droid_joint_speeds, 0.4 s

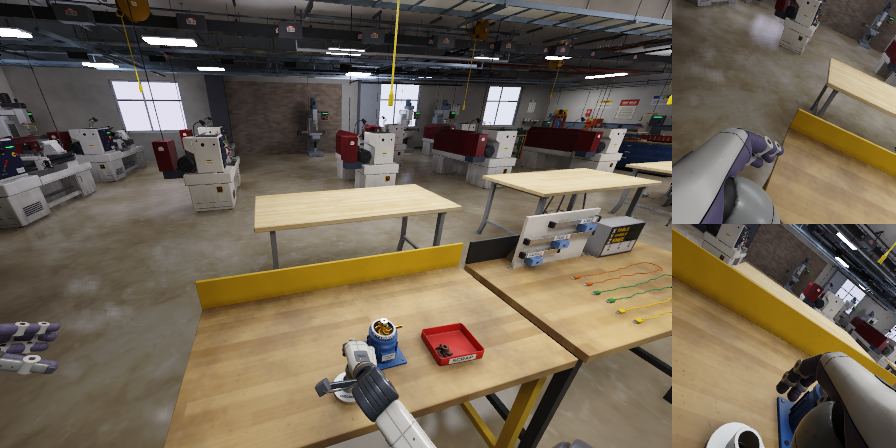R joints -9 15 4 114 -15 -55 41, 512 -368 993, 35 -12 -93, 79 -49 36, 56, tips 15 11 124, 24 83 126, 6 82 125, -10 40 66, -22 39 59. L joints 43 18 -3 107 48 -92 60, 612 144 1313, 9 -81 -58, -97 -20 14, 96, tips 15 12 123, 21 -106 124, 4 -106 125, -13 -107 122, -28 -104 102. Torso joints 897. Base. Camera 126 -53 1643, 75 -53 -40, -57 -82 0

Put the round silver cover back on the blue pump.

[-0.03, -0.03, -0.01, -0.13, -0.04, 0.17, 0.03, 0.41, 0.000, 0.000, 0.000, 0.000, 0.000, 0.000, 0.000, 0.000, 0.000, 0.000, 0.000, 0.000, 0.000, 0.000, 0.000, 0.00, 0.00, 0.00, 0.00, 0.00, 0.00, 0.00, 0.00, 0.000, 0.000, 0.000, 0.000, 0.000, 0.000, 0.000, 0.000, 0.000, 0.000, 0.000, 0.000, 0.000, 0.000, 0.000, 0.000, 0.000, 0.000, 0.000]
